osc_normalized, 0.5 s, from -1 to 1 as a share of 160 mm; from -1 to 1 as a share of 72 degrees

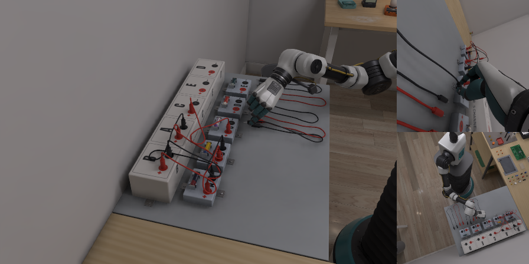R 592 -327 874, 50 -17 -85, 61 76 21, 1, tips 15 36 125, 16 58 127, 6 45 63, -10 41 56, -22 42 52. Base. Camera 1049 501 1576, -24 -74 -63, -95 33 -2

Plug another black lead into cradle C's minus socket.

[0.071, -0.132, 0.083, 0.411, 0.128, -0.146, 1.00, 0.000, 0.000, 0.000, -0.004, 0.006, 0.002, 0.000, 0.000, 0.000, 0.000, 0.000, 0.000, 0.000, 0.000, 0.000, 0.000, 0.000, 0.000]
